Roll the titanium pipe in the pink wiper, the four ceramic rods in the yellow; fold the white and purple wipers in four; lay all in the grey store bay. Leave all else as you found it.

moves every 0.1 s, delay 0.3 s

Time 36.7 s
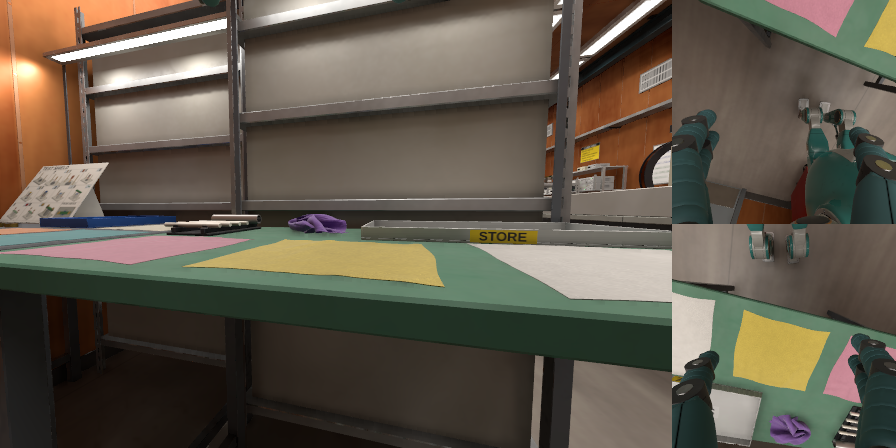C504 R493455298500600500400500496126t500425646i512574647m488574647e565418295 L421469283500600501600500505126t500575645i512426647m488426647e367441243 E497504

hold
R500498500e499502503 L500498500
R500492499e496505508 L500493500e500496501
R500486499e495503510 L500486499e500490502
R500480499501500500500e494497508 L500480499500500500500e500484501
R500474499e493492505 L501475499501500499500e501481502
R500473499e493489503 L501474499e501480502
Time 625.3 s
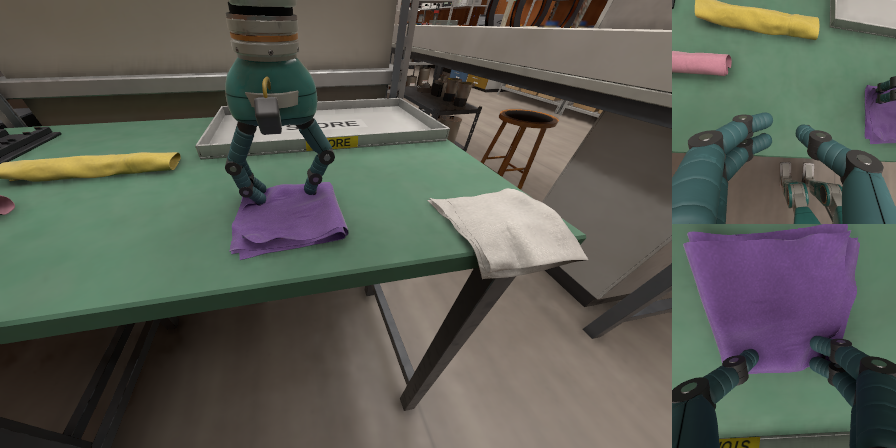C540 R482541318497600505402498480050t500466645i512533646m488533646e558473302 L425513286498588548598492520023t500520645i512481646m488481646e367464213 E488540

R497503475
R499503475
R500503479
R501502485m500500499
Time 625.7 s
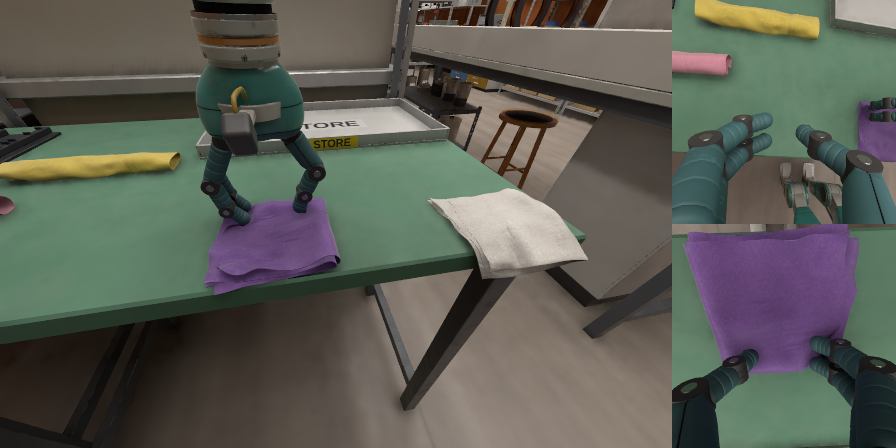C540 R481541309497600505402498480050t500466645i512533647m488533647e557474301 L425513286498588548598492520023t500520645i512481646m488481646e367464213 E488540

R501502492m500501499
R501503497
Ri500501500
hold
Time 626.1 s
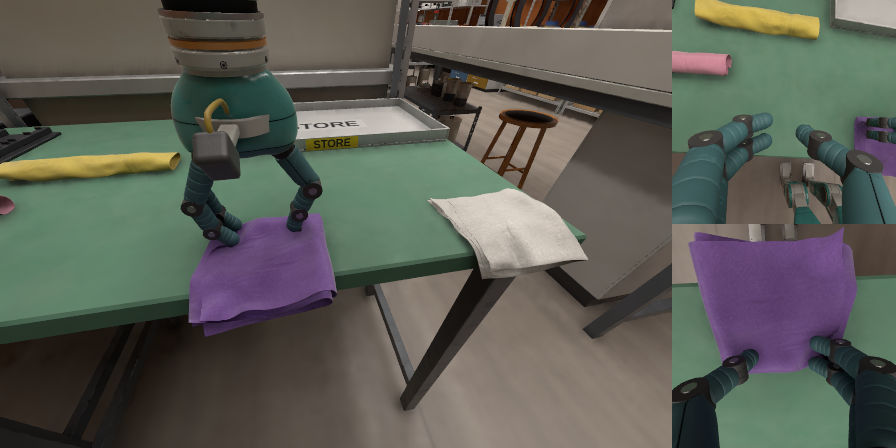C540 R480541301497600505402498480050t500466645i512533647m488533646e557475301 L425513286498588548598492520023t500520645i512481646m488481646e367464213 E488540

hold
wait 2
R500491500t500502500i500498500m500498500
R501482500500499500500t500505499i500497500m500497500
R502475502502496500500t500513497i500490498m500491499
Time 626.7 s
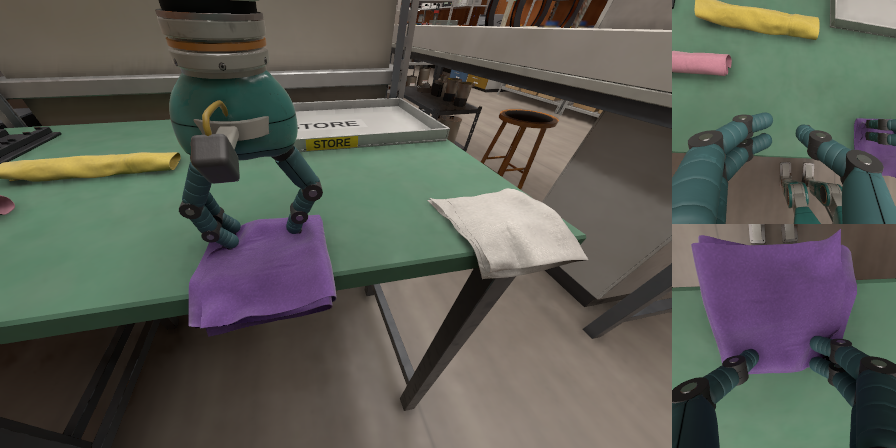C540 R480541300497600505402498480050t500466645i512533646m488533646e557475301 L425513286498588548598492520023t500520645i512481646m488481646e367464213 E488540

R505473502504491499500t500521494i500484496m500484497
R511475504506488498500t500497501i500501500m500500501
R518480506507486498500i500506502
R526485509507486498500m500508502
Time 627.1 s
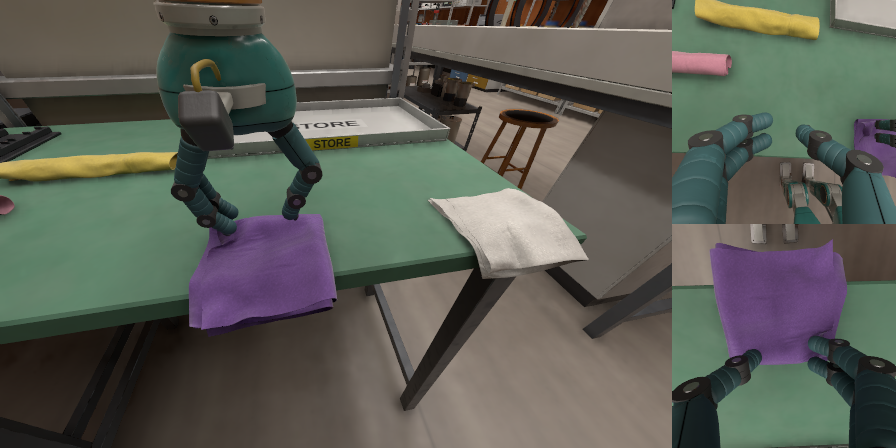C540 R481535300497600506403498478042t500471644i512530646m488530646e558471302 L425513286498588548598492520023t500520645i512481646m488481646e367464213 E488540

R530489511506486498500
R526493510505489499500
R519497507503493499500
R510500504
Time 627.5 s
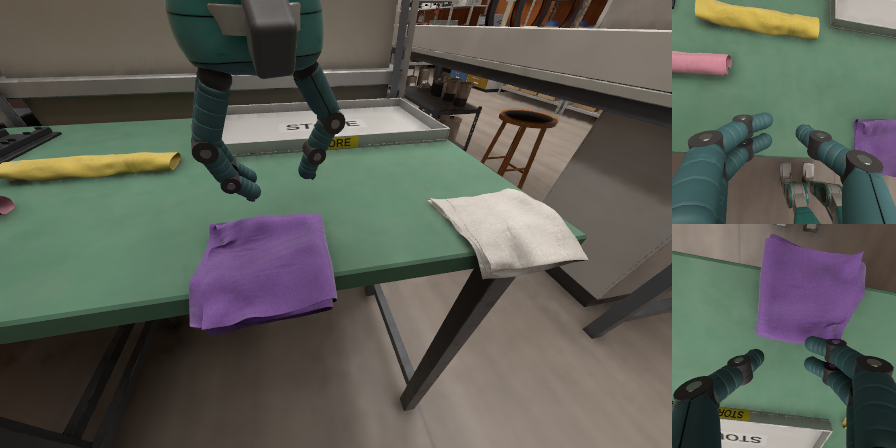C540 R489525303497599515409504459042t500470645i512529647m488529647e565464302 L425513286498588548598492520023t500520645i512481646m488481646e367464213 E488540

R504501501500499500500
hold
R500500500
hold
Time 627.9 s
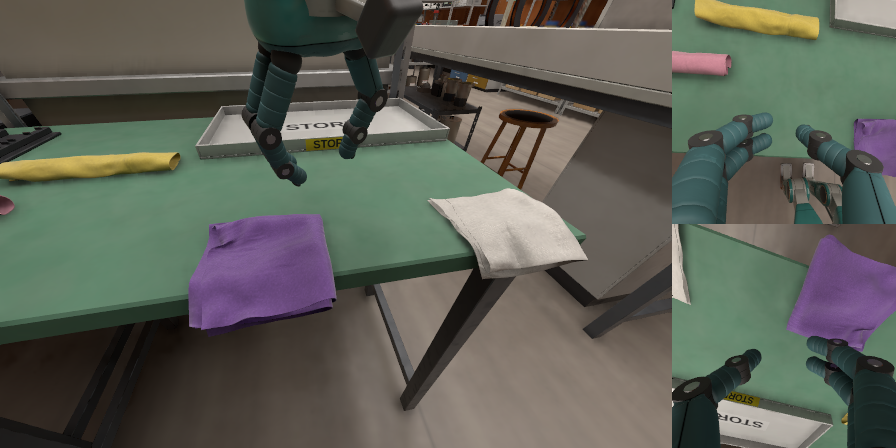C540 R497523307496598520415507449044t500469645i512530647m488530647e574462302 L425513286498588548598492520023t500520645i512481646m488481646e367464213 E488540

B495496500
B487489500
B478482500
R503499497501500500500 B470475500
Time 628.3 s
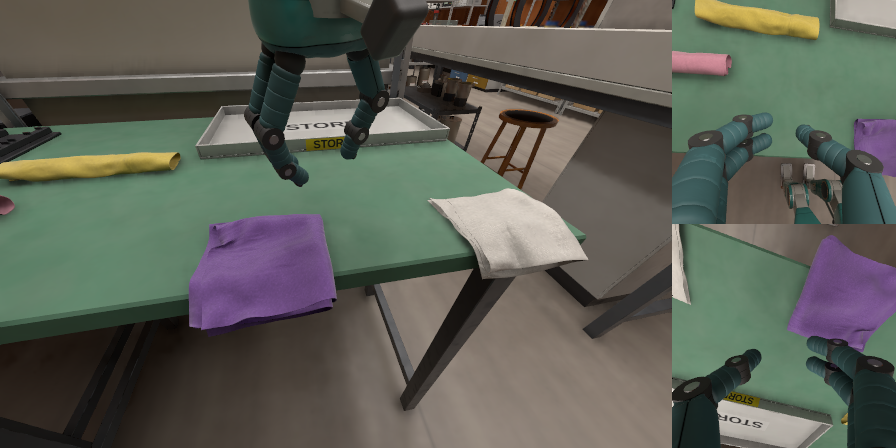C540 R497523307496598520415507448044t500469645i512530647m488530647e574462302 L425513286498588548598492520023t500520645i512481646m488481646e367464213 E488540

B464471500
R501500499 B461468501
B461468501
B463469500
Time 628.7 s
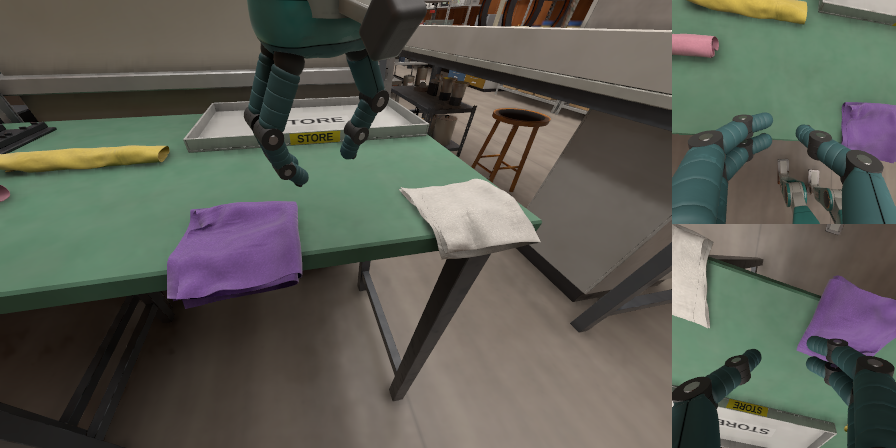C540 R498525305497598520414508450044t500469645i512530647m488530647e573463300 L426514285499588548598492518023t500520645i512481646m488481646e365465215 E488540

B466472500
B472477500
B480483500
B489491500
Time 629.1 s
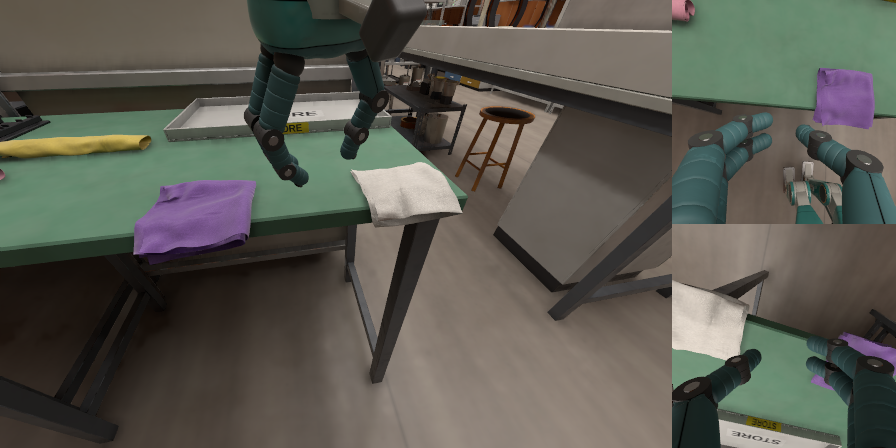C540 R499524305496598520415507448045t500469645i512530647m488530647e574462302 L427514283498588548598492520023t500520645i512481646m488481646e367465212 E488540

hold
hold
hold
hold
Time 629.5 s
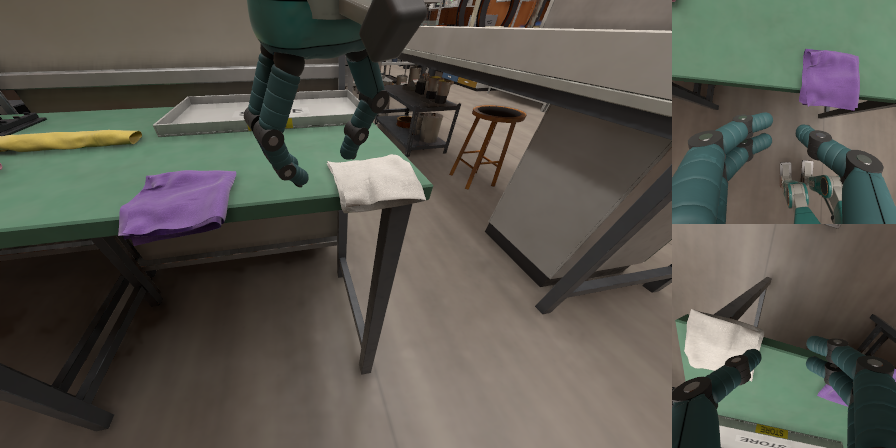C540 R496524306496598521415507448045t500469645i512530647m488530647e572462302 L424513285497588548598492520023t500520645i512481646m488481646e365465212 E488540

hold
hold
hold
hold
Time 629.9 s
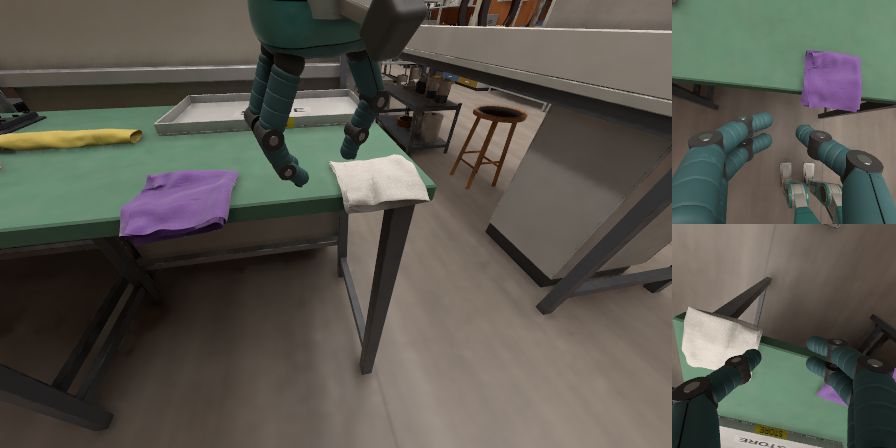C540 R497524307496598520415507448045t500469645i512530647m488530647e574462302 L425513285498588548598492520023t500520645i512481646m488481646e367465213 E488540

Le500491500
Le501481500
Le502478500
L500499501e502479500
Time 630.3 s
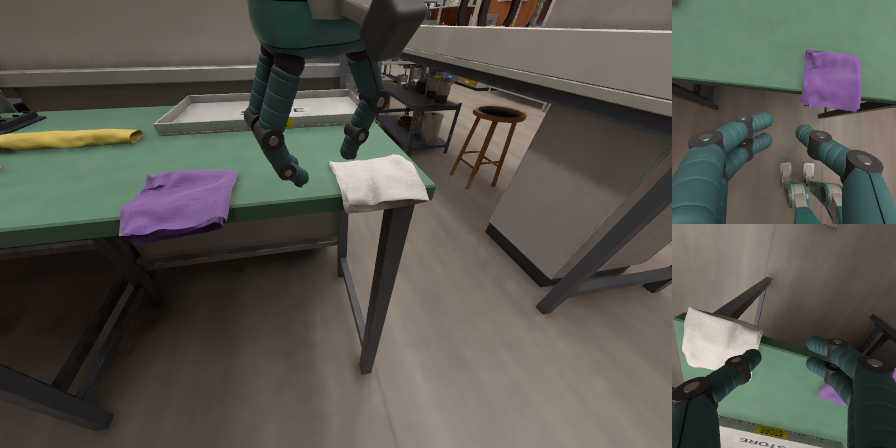C540 R497524307496598520415508448045t500469645i512530647m488530647e574462302 L425514286498588548598492520023t500520645i512481646m488481646e367465213 E488540

Le502480500
Le502482500
L500500500500500501500e502484501
L500500500e502484501
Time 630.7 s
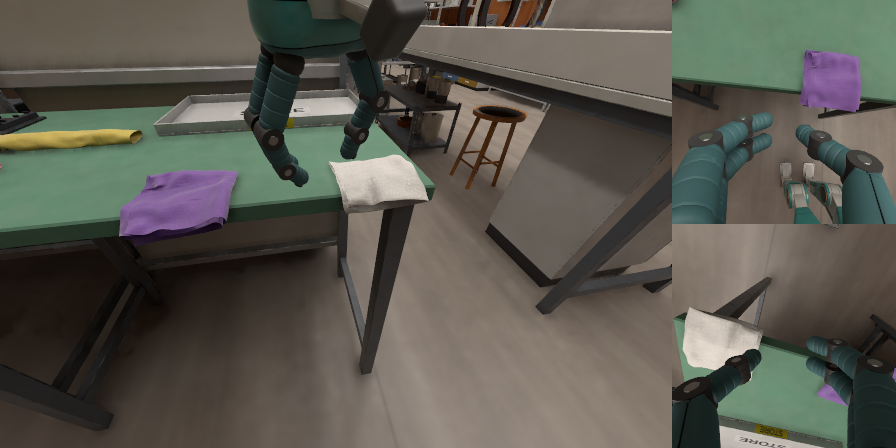C540 R497524307496598520415508448045t500469645i512530647m488530647e574462302 L425514286498588548597491520023t500520645i512481646m488481646e368456213 E488540

Le503484501
Le502486500
L499499500e503487500
Le503485499
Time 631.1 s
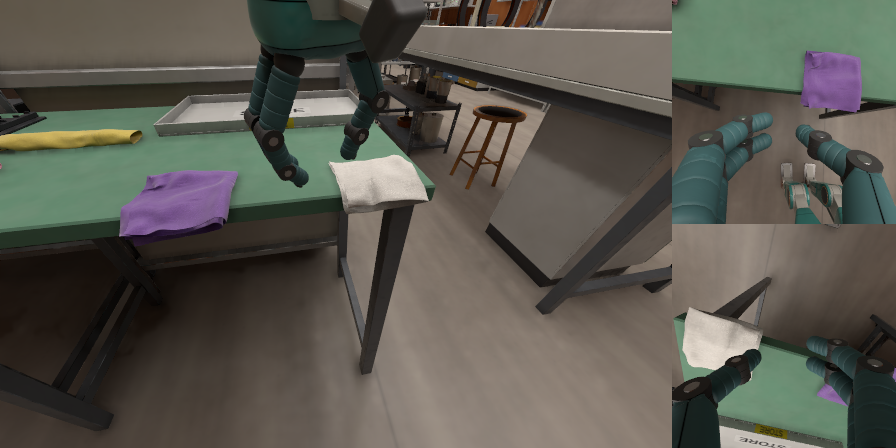C540 R497524307496598520415508448045t500469645i512530647m488530647e574462302 L425514286498588548598492520023t500520645i512481646m488481646e369449213 E488540

Le505485502
L500499501501500501500e504487502
R501502500500499500500t500495500i500505500m500505500 Lt500506500i500494500m500494500e504491504
R502501500502497499500m500506500 L501503501500497498500t500514500i500485500m500486500
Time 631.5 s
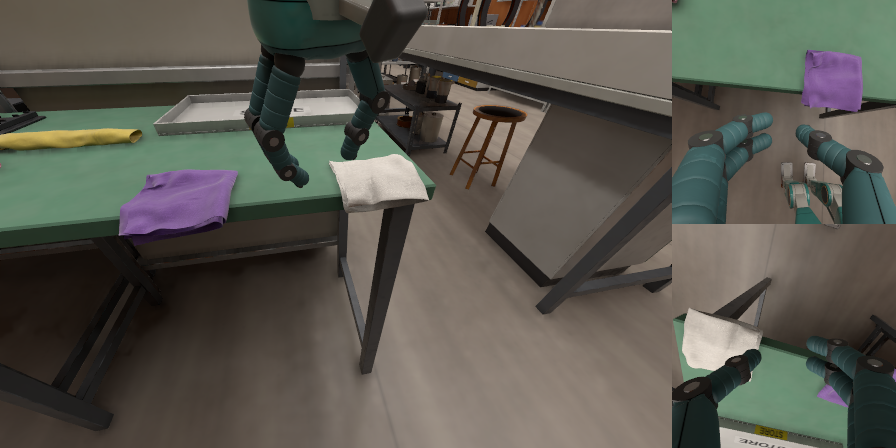C540 R497524307496598520415508448045t500469645i512530647m488530647e574462303 L425513286498588548597491521023t500520645i512481646m488481646e370443214 E488540

R504502499504494498500m500505500 L502505503500492496500t500515500i500484500m500485500
R507503499506491498500 L503508504500488495500
R509505499507489497500 L504510505500486493500m500494500
R510506499508489497500 L506511506501485493500i500498500
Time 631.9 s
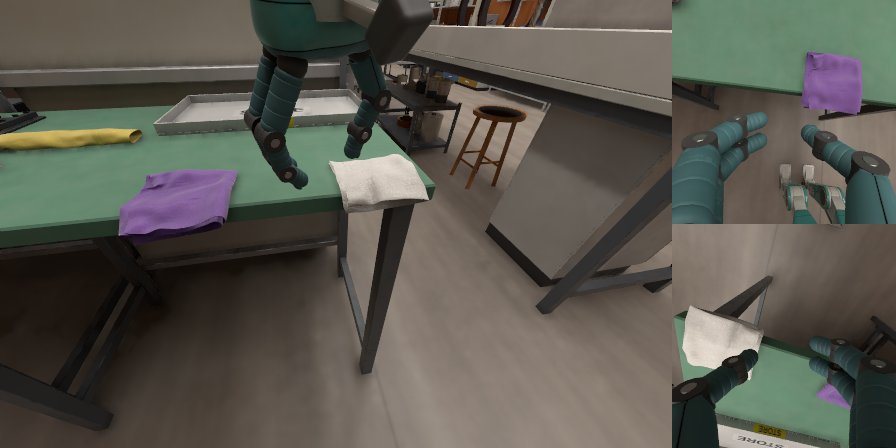C540 R498524307496597522417509445052t500465645i512534647m488534647e574462302 L425514286498588548597489524039t500529645i512473647m488473646e372438215 E488540

R509506499508488497500 L506511506501485493500e504504516
R509506500508488497500 L507511506500485492500
R509506500508488496500 L507511505500485492500
R509507500508488496500 L507512504501484493500
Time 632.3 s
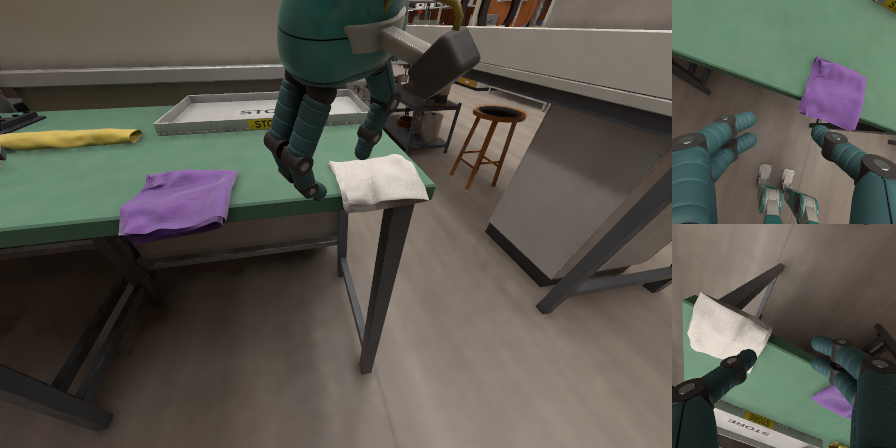C540 R502527307496595532427519434054t500464645i512535647m488535647e577462302 L427518288496588548588480543054t500536645i512465646m488465646e372441220 E488540

R509507500508488497500 L508511504501484493500
R509507500508488497500 L509512504501485493500
R509507500508488497500 L509512503503486493500
R509507500508489496500 L509512503505486493500
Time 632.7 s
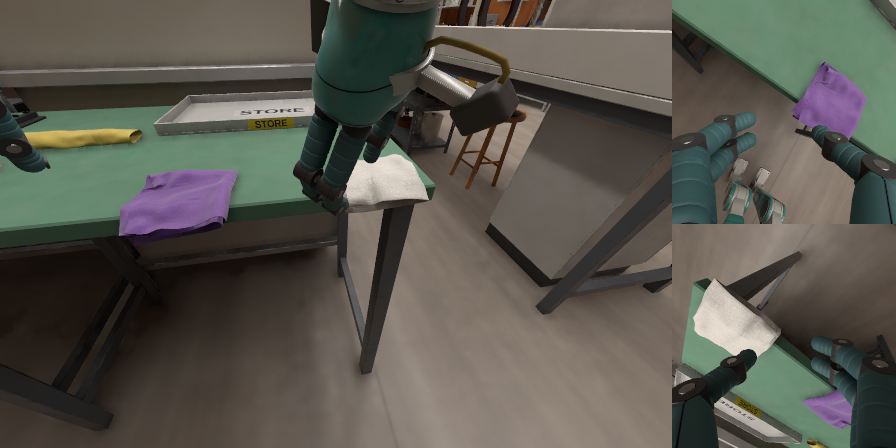C540 R506530307493590544444533424054t500464645i512535647m488535647e581462301 L431524291495588547570469564055t500536645i512465647m488464646e374445229 E488540

R509507501508489496500 L510512502507486493500
R509508502509490495500 L512513502508487493500e505517514
R509508501510491494500 L513513502508487493500
R508508501510491494500 L513513503508486493500
